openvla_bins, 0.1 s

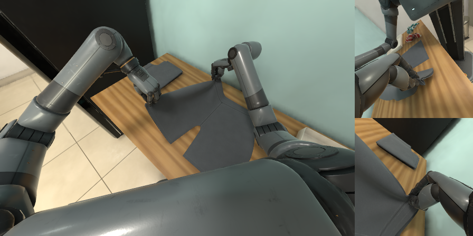R 220 -236 696, 0 53 85, -62 -67 41, 0, tips 16 35 124, 24 51 125, 6 52 126, -13 48 121. L -113 -65 488, 1 53 85, -86 -42 27, 0, tips 15 -37 124, 24 -50 125, 6 -51 125, -13 -48 121. Base. Head -12 58. Camera 1389, 0 -53 -85

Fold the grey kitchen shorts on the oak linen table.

132 129 123 128 128 128 0 128 128 128 128 128 128 128 128 128 128 128 128 135 129 119 128 128 128 0 128 128 128 128 128 128 128 128 128 128 128 128 128 128 128 128 128
